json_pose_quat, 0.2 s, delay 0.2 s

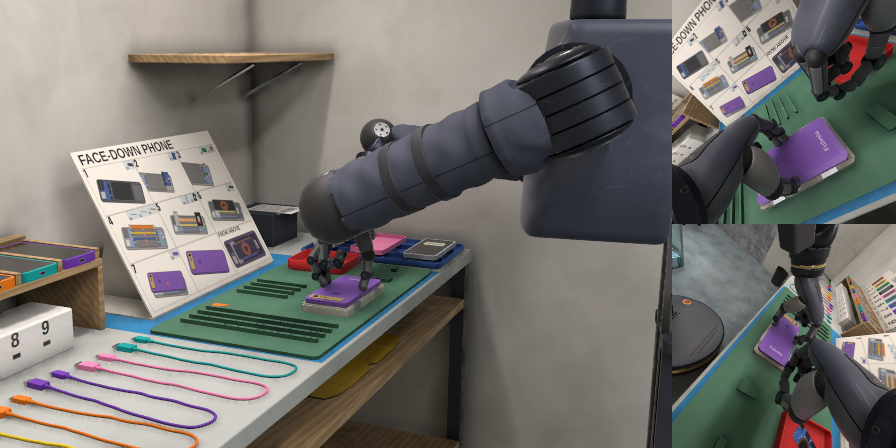R 436 -320 919, 0 0 -100, 14 99 0, 0, tips 17 39 106, 19 51 107, 7 44 69, -10 41 61, -22 40 55. L 437 -185 892, 1 -1 -100, -99 14 -1, 54, tips 14 -12 124, 23 -81 125, 6 -81 125, -10 -40 66, -21 -39 60. Base. Camera 55 1215 1291, 27 -94 -20, -96 -27 0
{"right": {"position": [0.436, -0.320, 0.919], "rotation": [0.002, 0.070, 0.998, 0.001], "gripper": 0.000, "thumb": [0.017, 0.039, 0.106], "index": [0.019, 0.051, 0.107], "middle": [0.007, 0.044, 0.069], "ring": [-0.010, 0.041, 0.061], "little": [-0.022, 0.040, 0.055]}, "left": {"position": [0.437, -0.185, 0.892], "rotation": [0.000, 0.658, -0.753, 0.006], "gripper": 0.054, "thumb": [0.014, -0.012, 0.124], "index": [0.023, -0.081, 0.125], "middle": [0.006, -0.081, 0.125], "ring": [-0.010, -0.040, 0.066], "little": [-0.021, -0.039, 0.060]}, "base": [0.000, 0.000, 0.000]}

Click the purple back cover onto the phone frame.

{"right": {"position": [0.438, -0.322, 0.918], "rotation": [0.000, 0.070, 0.998, 0.002], "thumb": [0.017, 0.041, 0.105], "index": [0.019, 0.049, 0.106], "ring": [-0.010, 0.041, 0.062], "little": [-0.021, 0.040, 0.055]}, "left": {"position": [0.437, -0.184, 0.891], "rotation": [-0.001, 0.657, -0.753, 0.000], "gripper": 0.055, "thumb": [0.016, -0.012, 0.125], "index": [0.024, -0.082, 0.125], "middle": [0.006, -0.083, 0.126], "little": [-0.021, -0.039, 0.059]}, "base": [0.000, 0.000, -0.001]}
